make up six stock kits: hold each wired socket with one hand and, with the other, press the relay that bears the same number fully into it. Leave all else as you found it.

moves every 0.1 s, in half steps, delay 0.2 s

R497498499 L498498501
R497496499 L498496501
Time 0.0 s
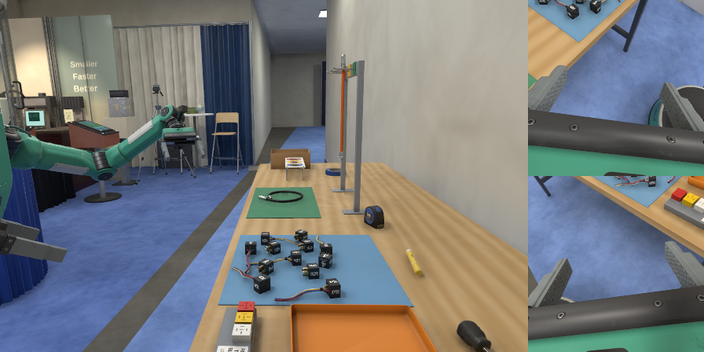C512 R410557384555554563574502433110e304501301 L432551550533560428410498457110e334564604

R498488501e504488500 L497486499e502490499
R498476501e504476500 L497474499e502476499
R497464499e504466498 L497464499e502466499
R497454499e502460499 L498456501e502460499
R497446499e500456500 L498446501e505454498
R498448501e503454501 L498448501e504454498
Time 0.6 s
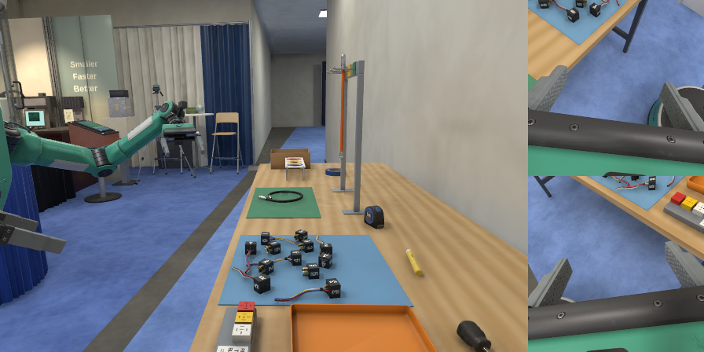C512 R410551384555554563574502433110e304494301 L432545550533560428410498457110e335557604

R498454501e504456500 L497454499e502456499
R498458501e504458500 L497458499e500458500
R497456499e502460499 L498456501e502460499
R497458499e504460498 L498458501e502460499
R497458499e504458498 L497458499e502460499
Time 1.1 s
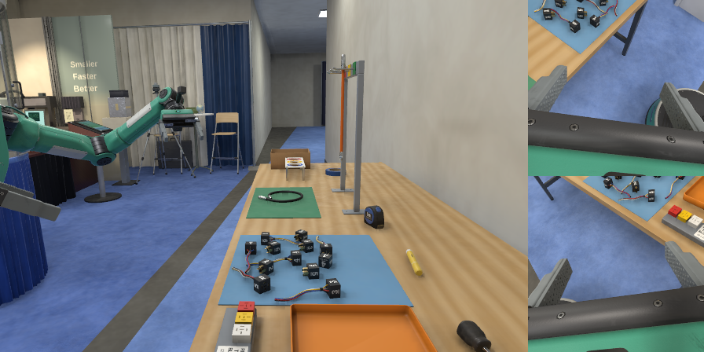C512 R410537384555554563574502433110e304482302 L432531550533560428410498457110e335545604

R498456501e504458500 L497456499e502458499
R498458501e504458500 L498458501e502460499
R497460499e504460498 L498460501e500462500
R497460499e504460498 L498460501e500460500
R497458499e504458498 L497458499e502460499
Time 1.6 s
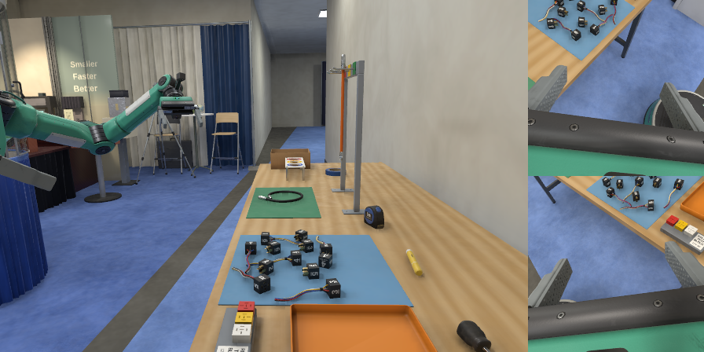C512 R410527384555554563574502433110e304472302 L432521550533560428410498457110e335535604

R498456501e504458500 L497456499e502460499
R498458501e504460500 L497458499e502462499
R497460499e504462498 L498460501e502462499
R497458499e504460498 L498458501e502460499
R497458499e505458498 L497458499e502460499
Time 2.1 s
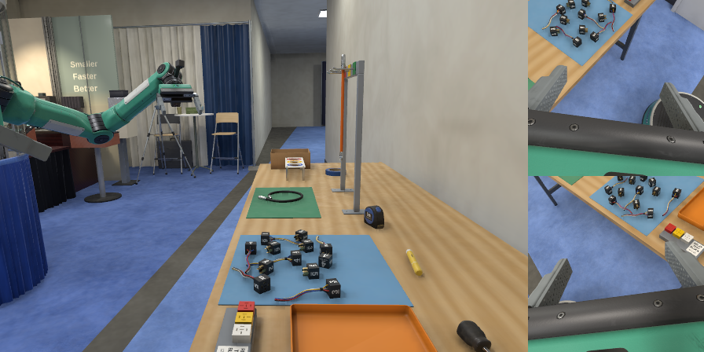C512 R410516384555554563574502433110e304461302 L432510550533560428410498457110e335524604

R497466499e508458499 L496464500e497462499
R498476501e510466498 L498476501e497470499
R498486501e508482499 L498488501
hold
hold
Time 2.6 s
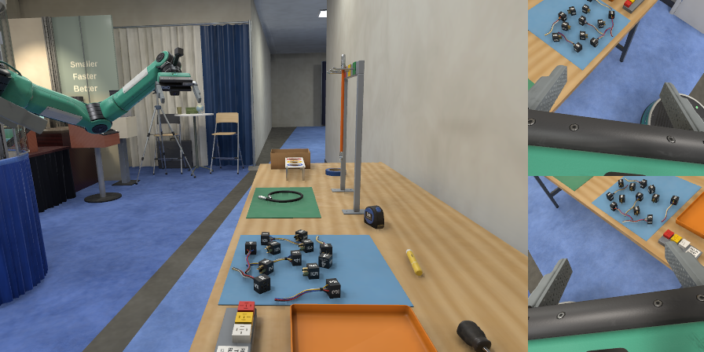C512 R410508384555554563574502433110e305452301 L432503550533560428410498457110e334515604

hold
hold
hold
B503500500
B509499499
B517499498
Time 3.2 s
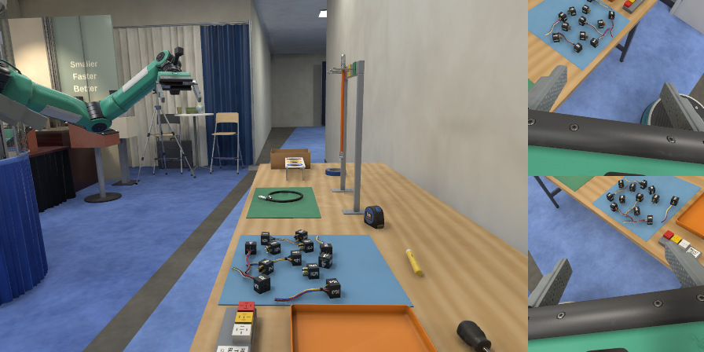C512 R410508384555554563574502433110e305452301 L432502550533560428410498457110e335516604

B526498498
B534497497
B541497496
B548497496
B553496496
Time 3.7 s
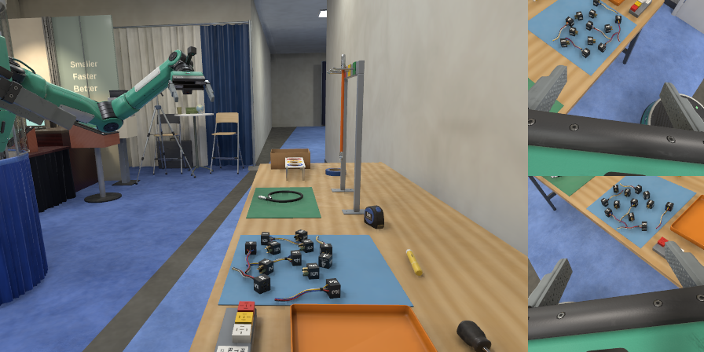C512 R424508385556554563574502432110e318452303 L448502550533560427409498458110e351516605

B557495495
B561495494
B564495494
B565495494
L498498501 B565495494
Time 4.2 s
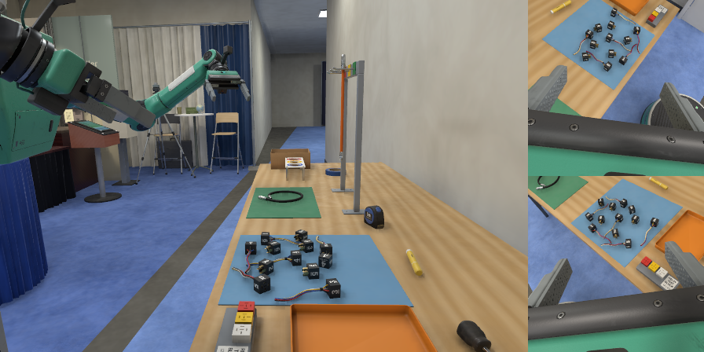C512 R453508386557554562572502431110e346452306 L480502551531560427409498460110e384516608

R496498500 B564495494
B562495495
B558495495
B554495495
B549496495
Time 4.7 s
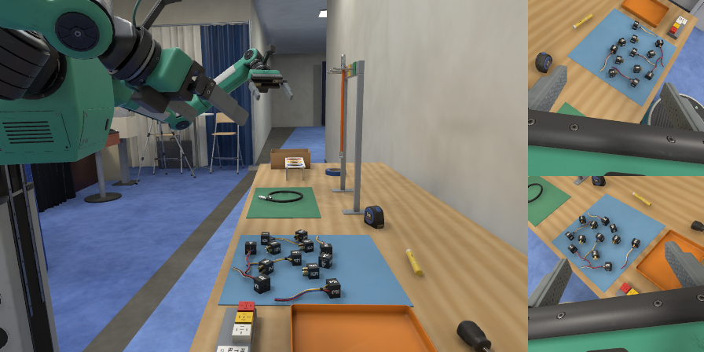C512 R488508386558554560571502429110e375452309 L519502551529560426408498462110e420515610

B543497496
B535498497
B527498498
B519498498
B511499499
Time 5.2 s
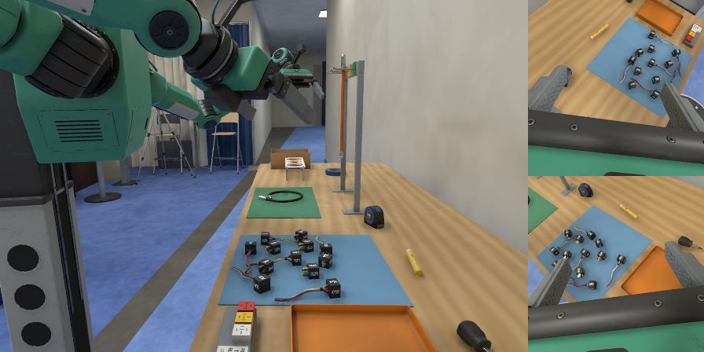C512 R506508386559554560570502429110e394452311 L538503550528561426407498463110e443515611

hold
hold
hold
hold
hold
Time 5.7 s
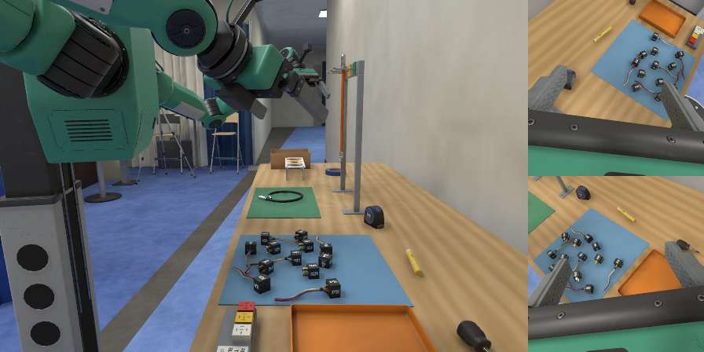C512 R507508386559554560570502429110e397452311 L540502550529560426407498463110e446515611

hold
hold
hold
R497496503504500494460 L495514489500502500460
R501494508508498488460 L494534476502504499460
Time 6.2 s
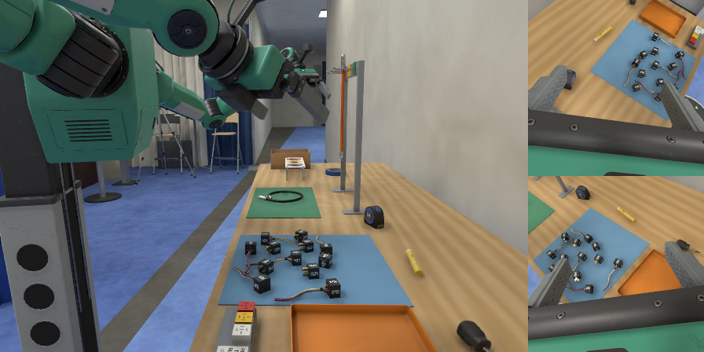C512 R508508386559554560570502429110e397452311 L540502550528560426407498463110e446515611

R505496522513496481460 L489554461504514498460
R508502538519492478466 L487564451506522499460
R511516563521488478500 L484572446508528499475
R513528582521486479500 L483576448510532498500
R511538594517484484500 L484576450509534496500
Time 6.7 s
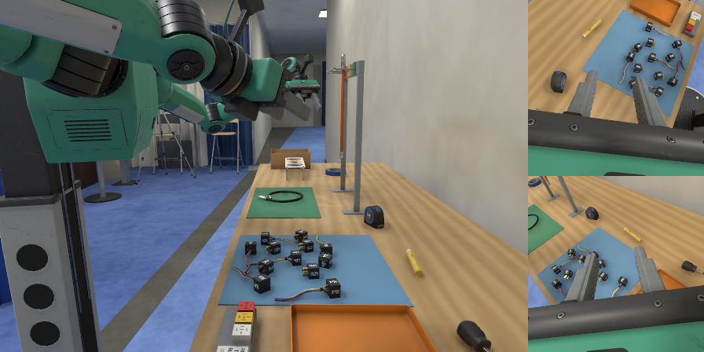C512 R510510397563533571575500434043e400469306 L537519539516564425402501480037e448522607

R509544593508484488500 L484574450509534496500
R504552592500482489500 L482576449512534497500
R498556593494480492500 L482578449512534497500
R493562593488480492500 L483580448510534498500
R490566590483478492500 L484580450510534498500
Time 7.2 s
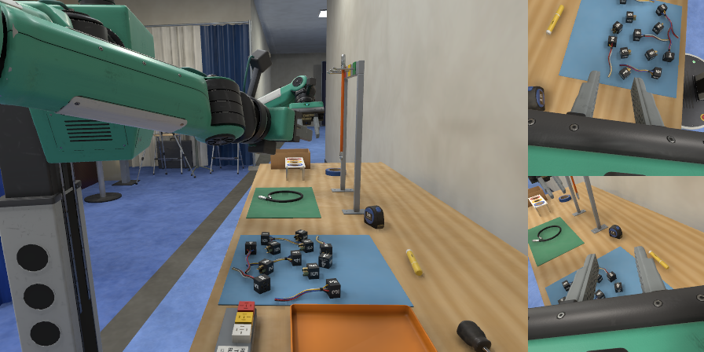C512 R513521419554523581584495445043e428485304 L534537526497570429400504508037e454529599

R486568585478478490500e636498533 L485578452510534498500
R484566577474476490500 L484578455512534497500
R482560567472476491500 L485576456511534495500
R482552558472476491500 L483574457509534496500
R481548550472478491500 L485572461510534498500
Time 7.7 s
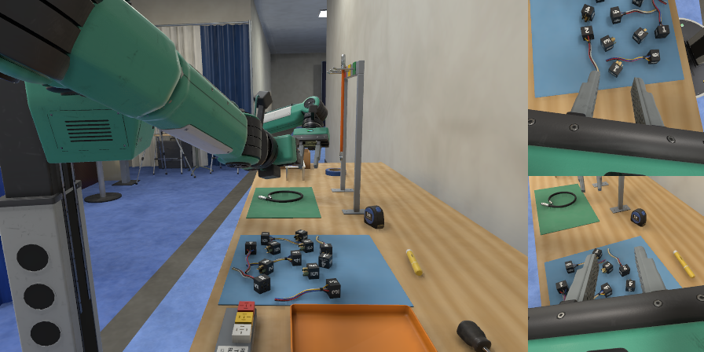C512 R510538440540536585592478466043e462482313 L530559513478577440408504539037e461535589

R480546544471476489500 L487568466512534497500
R479546542472476491500 L489564470511532495500
R477546546473476493500 L490562472509532496500
R471554553474478501500 L490564474510528498500
R467566559475482509500 L492562477508522499500
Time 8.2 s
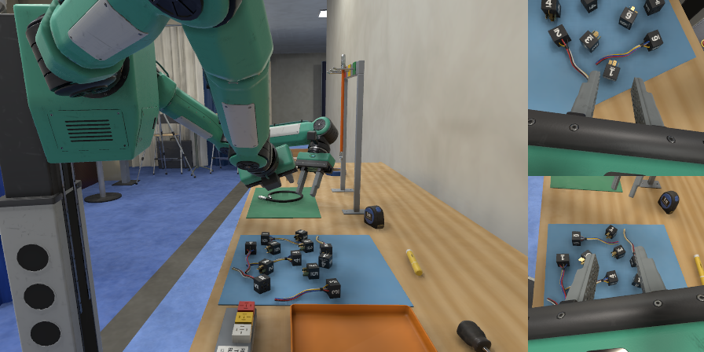C512 R505551453525554580594465494043e489469333 L527577504464582456425502566037e468538578

R467566559481494517500 L493552484504512498500
R465562555486504524500 L496536491
R465556549493512527500 L496518495
R467554543495516528500
R469554538494514525500
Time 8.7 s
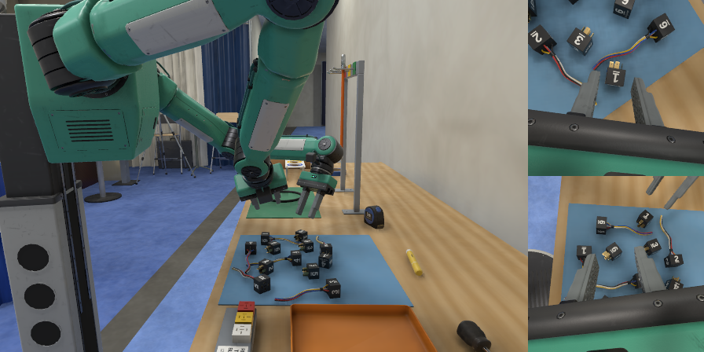C512 R496570468511569572599484500043e509469361 L526589500460584463432500573037e470541572

R471554537489510520500
R471558537486508517500
R472560535484508514500
R479550522485504507500
R488536512489498500500
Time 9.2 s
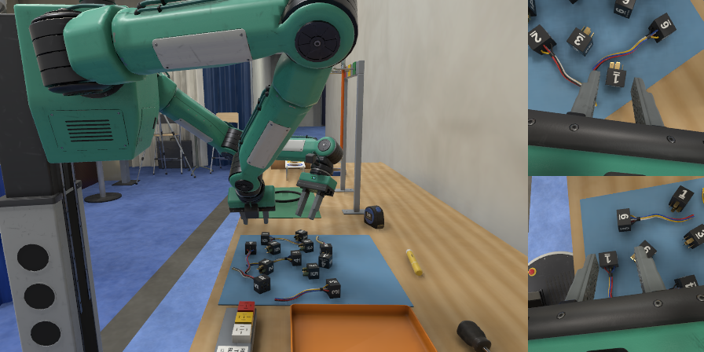C512 R489585478505578563600501492043e517478383 L526589500460584463432500573037e470542572

R495518502
hold
hold
hold
R498498501 L498498501
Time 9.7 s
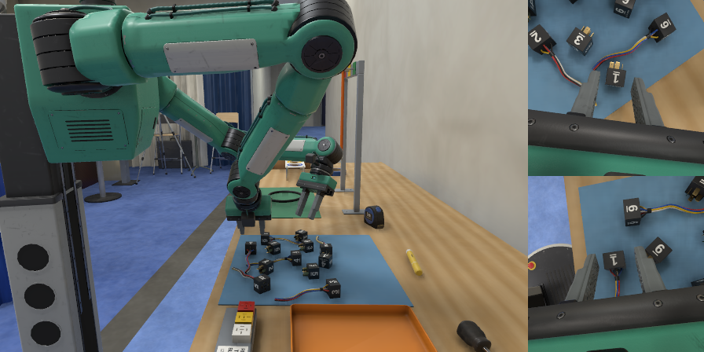C512 R488589479504580560600500493043e518480390 L526589500460584463432500573037e470542572

hold
hold
R496498500 L497496499
hold
hold
hold
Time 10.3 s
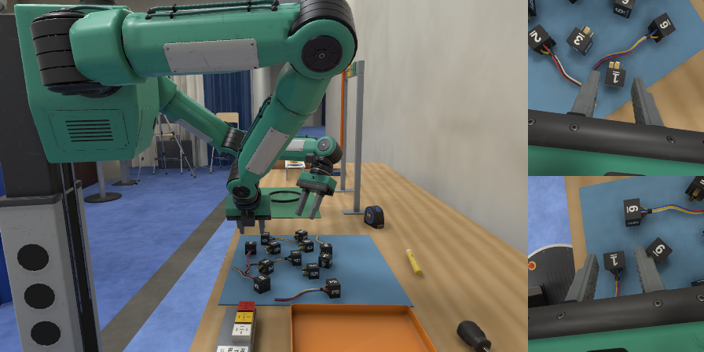C512 R488589479504580560600500493043e518480390 L526589500460584463432500573037e470541572

R496512500 L493514499500502500500e503498497
R492528501500502500500 L489532496
R489544500e499556492 L489552496
R491552500e494572481 L491562495
R495548498e493564479 L495556498
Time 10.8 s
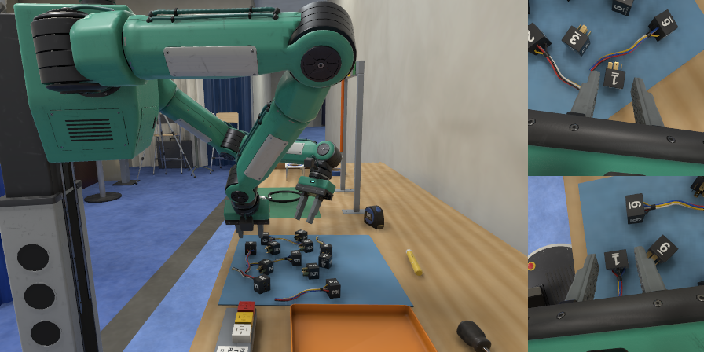C512 R487594479504580560600500492043e518486390 L525595500460584463433500574037e469543571

R497536499e493546490 L497542499
R498520501e495528494 L498526501
R498510501e496518491 L497512499
hold
hold
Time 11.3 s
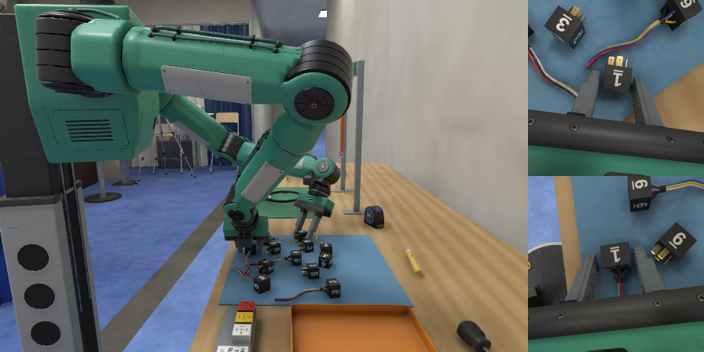C512 R487603479505580560600500492043e517498386 L524606499460584463433500574038e468546569

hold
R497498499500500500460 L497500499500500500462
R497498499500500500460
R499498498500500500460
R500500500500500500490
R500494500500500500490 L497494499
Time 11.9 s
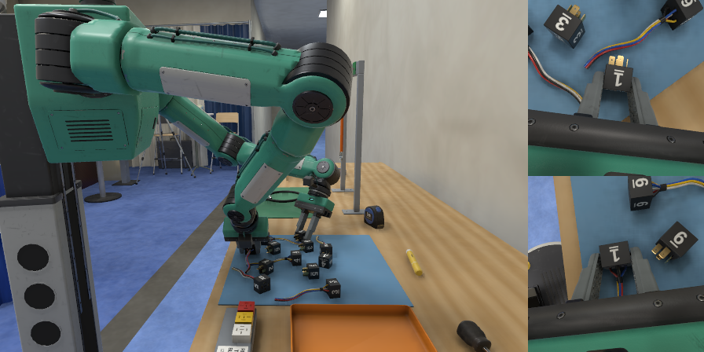C512 R487603479505580560600500492029e517498386 L524606499460584463433500574027e468546569

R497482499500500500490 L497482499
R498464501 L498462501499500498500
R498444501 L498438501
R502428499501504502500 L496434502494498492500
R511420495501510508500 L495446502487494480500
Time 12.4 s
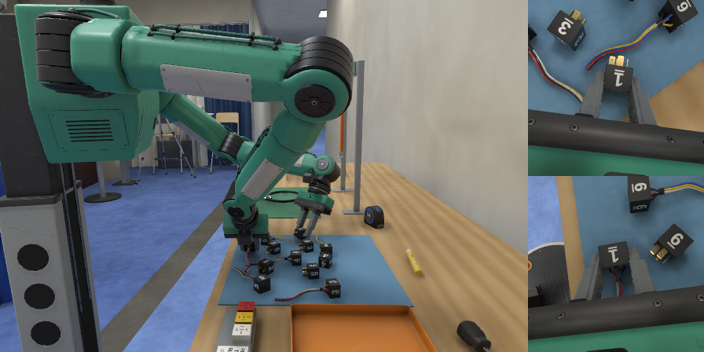C512 R487596479505580560600500492029e518491386 L524599499460584463433501574027e468544571

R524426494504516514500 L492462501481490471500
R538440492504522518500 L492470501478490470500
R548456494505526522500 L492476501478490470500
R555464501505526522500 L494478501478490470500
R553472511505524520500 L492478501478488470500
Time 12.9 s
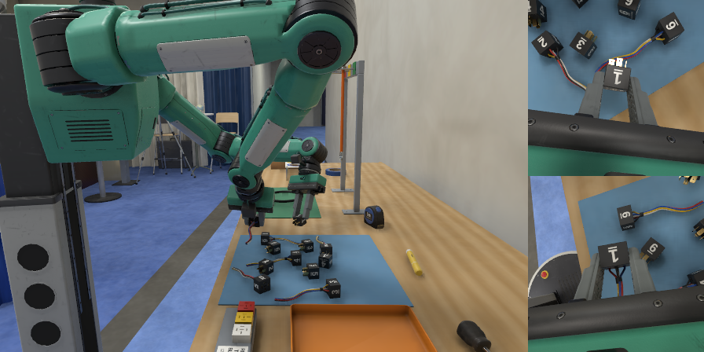C512 R493580478504579561597511479029e516475379 L523589500481584449430525567027e456546583

R547480523505520515500 L490478502478488470500
R534490526504512509500 L487478501480490470500e438508532
R520494524 L487480501480490470500e437508531
R509496516500502500500 L487482499479490468500
R502498505 L486484498478490470500
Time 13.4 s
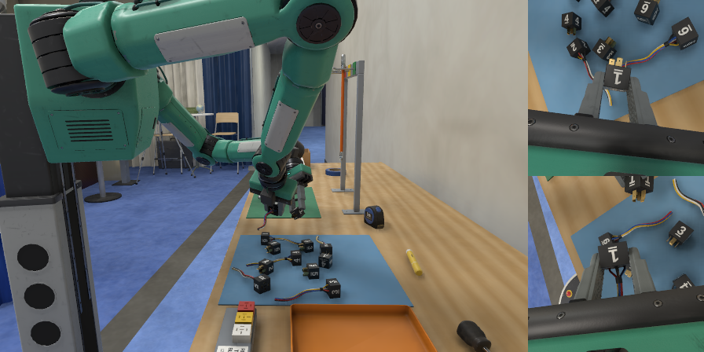C512 R505575483503577564590526464029e516470382 L521583501511572432437558551027e439549593

L488482497478490470500
L487484495480490470500
L486486493480490470500
L486488493478488470500
L488488492477488469500
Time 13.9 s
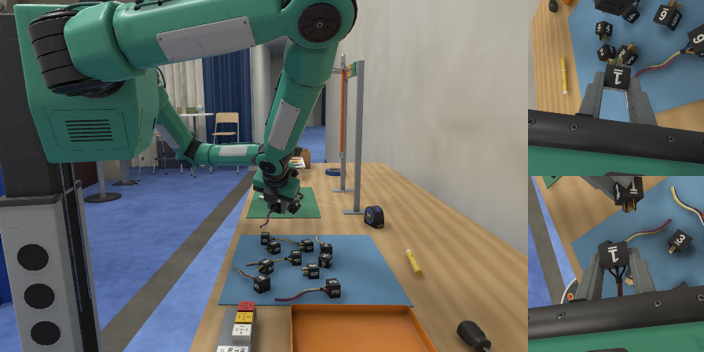C512 R506575484504577564589526464029e516469383 L518580500533554423450580534027e421553596

L487488491479490468500
L485490485481492471500
L483492481483492477500
L483492477489494485500
L485494476
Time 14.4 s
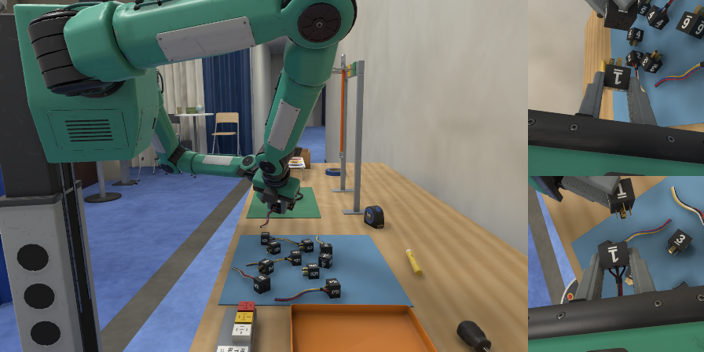C512 R506575484504577564589526464029e516469383 L514577497553525419473596512027e406559591

L490496483499500498500
hold
hold
hold
hold
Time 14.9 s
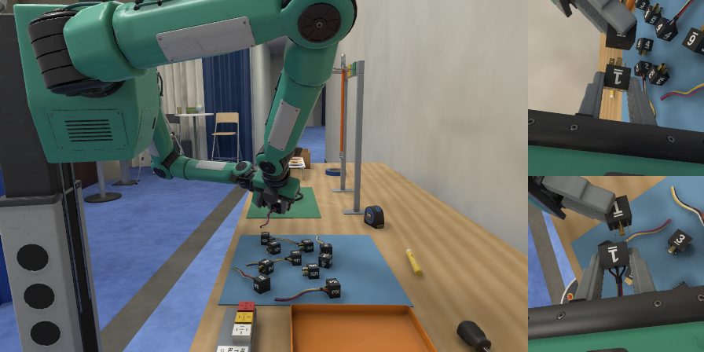C512 R506575484504577564589526464029e516469383 L512576494554522419476597510027e404561589

hold
R498498496 L498500496
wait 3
L495496498497502499500
L491494500494506501500
L488492497492506501500
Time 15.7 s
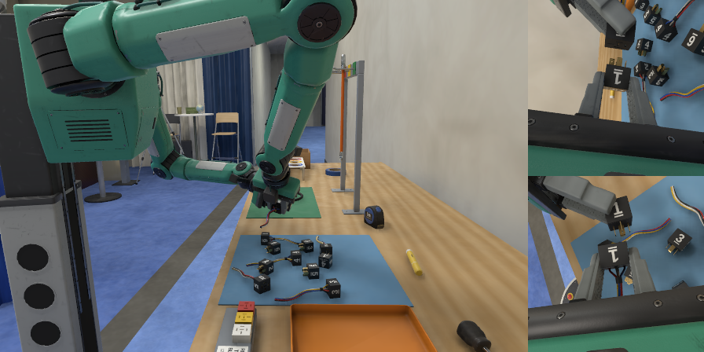C512 R506575483504577564589526464029e516469383 L512576494554522419476597510027e404561589

L487492495494506501500
L490494492494506501500
L491496491
L493498494498502501500
hold
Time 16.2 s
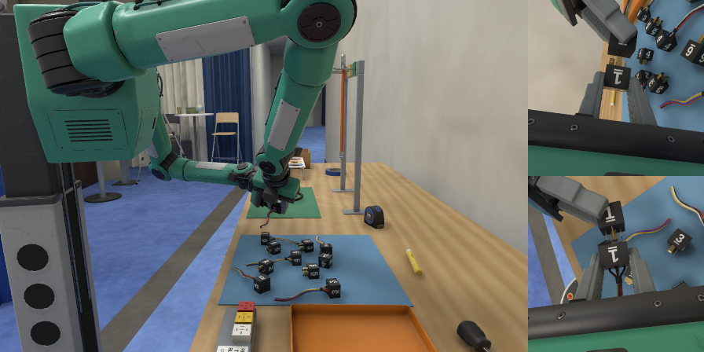C512 R506575484504577564589526464029e516469383 L510575493549517415475597505027e403563587

hold
L499498498
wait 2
L497498497501500502500
L496498495
L498498495
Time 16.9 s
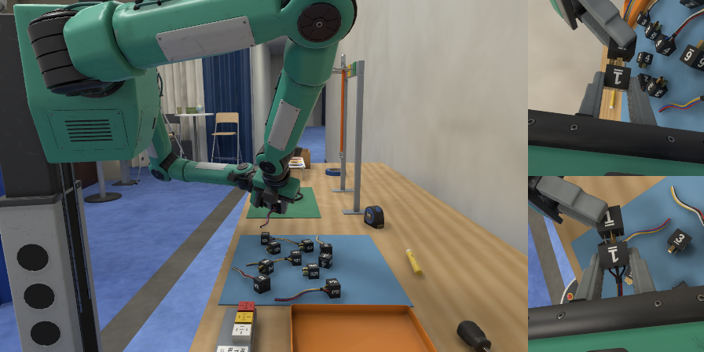C512 R506575484504577564589526464029e516469383 L509575492549517414475597505027e403562588

L498498495
L497498493
R498498501 L494498492
R499498503 L493498490500502500500
R500498504
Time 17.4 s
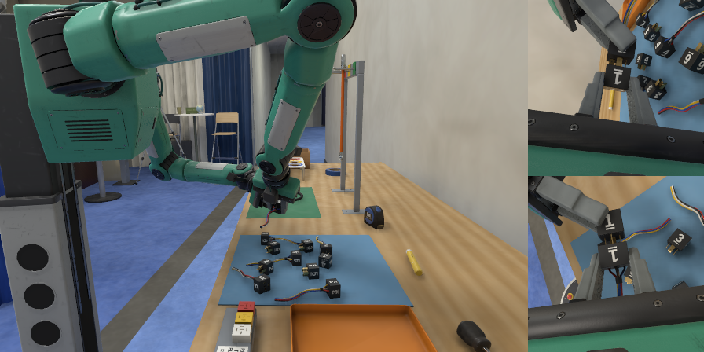C512 R506575483504577564589526463029e516469383 L509575491549518415474597505027e403562588

hold
L497498493
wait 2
R500498504 L495498489498502501500
R501498506504500498500 L493498485
R501498508 L492498486498504501500
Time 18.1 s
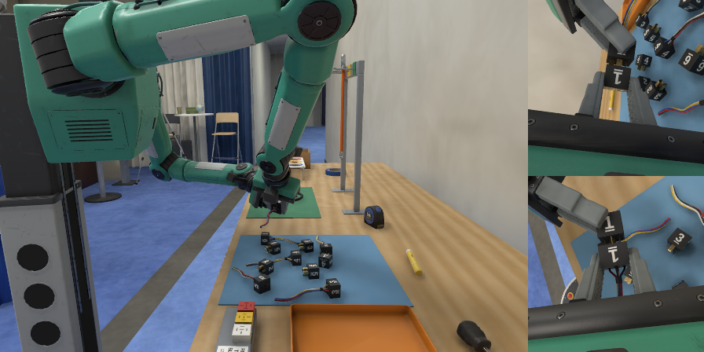C512 R506575483503577563589526463029e516469383 L509575491549518415475597505027e403563588

hold
R500498504501500497500 L496498491498502501500
R498498501499500498500 L498498495500500500510
L498498496500500500509
hold
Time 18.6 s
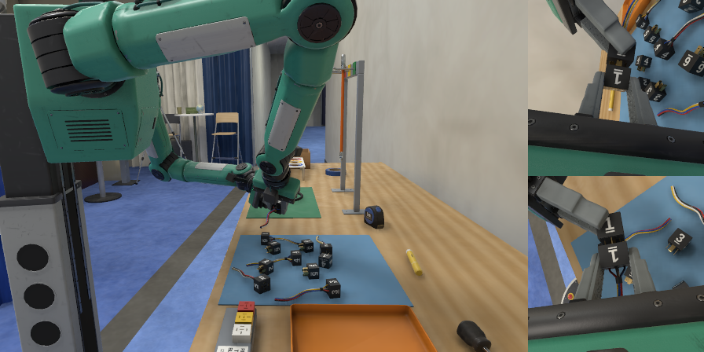C512 R506575483503577564589526464029e516469382 L509575491549517415475597505028e403563587

hold
R499498498 L499498498
L505500496
L509502491
L509502491
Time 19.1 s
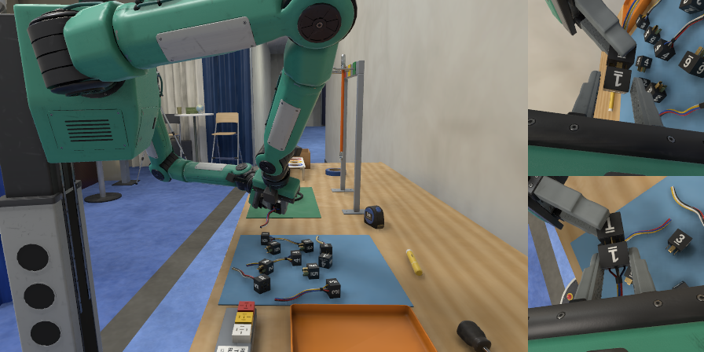C512 R506575484504577564590526464029e516469383 L509575490549517414474597505036e403563587

L508502494
hold
L499498498
L497498499500500500464
hold
